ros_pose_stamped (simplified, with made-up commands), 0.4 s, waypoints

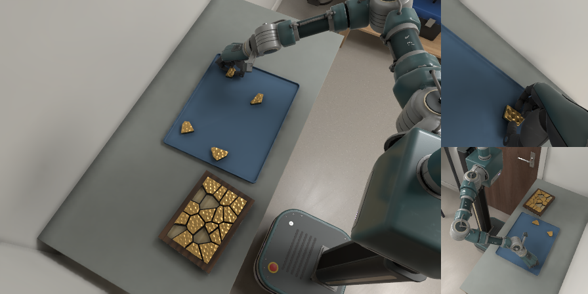R 579 -335 866, 0 0 -100, 100 2 0, 12, tips 18 27 106, 17 66 107, 6 43 74, -10 40 66, -21 39 59. Base. Camera 299 309 1759, 19 -38 -91, -89 -45 0
pose: {position: {x: 0.5789, y: -0.3353, z: 0.8663}, orientation: {x: 0.698, y: 0.716, z: -0.001, w: 0.002}}
gripper: {position: 0.0124}
thumb: {thumb_x: 0.0176, thumb_y: 0.0275, thumb_z: 0.1062}
index: {index_x: 0.0174, index_y: 0.0665, index_z: 0.1075}
middle: {middle_x: 0.0064, middle_y: 0.0432, middle_z: 0.0740}
ring: {ring_x: -0.0100, ring_y: 0.0401, ring_z: 0.0658}
little: {little_x: -0.0211, little_y: 0.0391, little_z: 0.0593}
base: {forward: 0.0000, left: 0.0000, turn_left: 0.000}

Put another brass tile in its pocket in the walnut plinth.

pose: {position: {x: 0.5790, y: -0.3346, z: 0.8645}, orientation: {x: 0.698, y: 0.716, z: -0.001, w: 0.001}}
gripper: {position: 0.0091}
thumb: {thumb_x: 0.0176, thumb_y: 0.0294, thumb_z: 0.1056}
index: {index_x: 0.0180, index_y: 0.0613, index_z: 0.1067}
middle: {middle_x: 0.0064, middle_y: 0.0432, middle_z: 0.0742}
ring: {ring_x: -0.0101, ring_y: 0.0401, ring_z: 0.0659}
little: {little_x: -0.0216, little_y: 0.0391, little_z: 0.0596}
